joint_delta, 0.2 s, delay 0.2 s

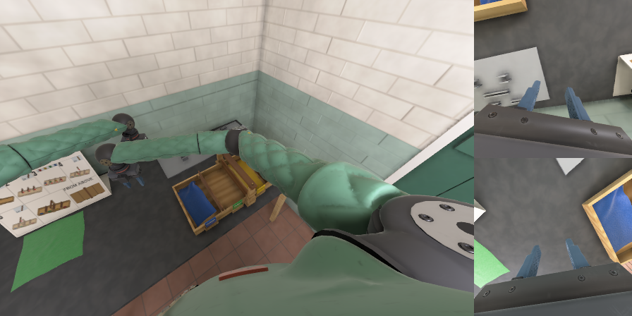R joints 66 -1 -86 81 65 -90 88, 697 291 206, 0 0 -100, -13 -99 0, 50. L joints 78 39 -96 79 -97 75 34, 903 263 205, 0 0 -100, 13 99 0, 50. Torso joints 927. Base. Head -20 48. Camera 145 -23 864, 62 -23 -75, -34 -94 1

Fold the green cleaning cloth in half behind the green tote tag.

R500504501505500500501500 L501498500501499501503500 B481577602
